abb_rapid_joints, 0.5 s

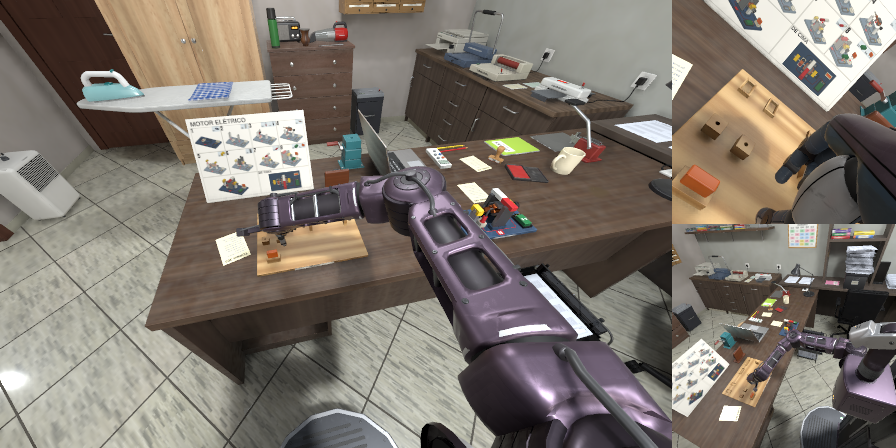R joints 87 12 -108 81 50 -66 90, 585 27 112, 0 0 -100, 100 -9 0, 13, tips 13 21 104, 13 57 105, 5 37 62, -9 34 55, -18 33 50. Torso joints 661. Base. Head -13 46. Camera 130 -19 614, 68 -15 -72, -22 -98 0
MoveAbsJ [86.8,11.6,-108.2,81.4,50.1,-66.4,90.3], vmax, fine, tool0;
g_MoveTo 13.0;
Set_thumb [12.8,21.4,104.0];
Set_index [13.2,57.4,104.9];
Set_middle [5.2,36.7,62.0];
Set_ring [-8.8,33.7,55.4];
Set_little [-17.7,32.6,49.9];
Set_torso [661.4];
Set_base [0.0,0.0,0.0];
Set_head [-12.5,45.8];

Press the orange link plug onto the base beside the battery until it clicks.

MoveAbsJ [83.4,4.1,-108.6,71.7,49.8,-61.1,85.9], vmax, fine, tool0;
g_MoveTo 14.1;
Set_thumb [12.9,21.1,103.9];
Set_index [13.2,57.8,104.9];
Set_middle [5.4,36.4,62.2];
Set_ring [-7.9,33.8,55.4];
Set_little [-17.4,32.7,49.9];
Set_base [0.0,-0.1,0.0];
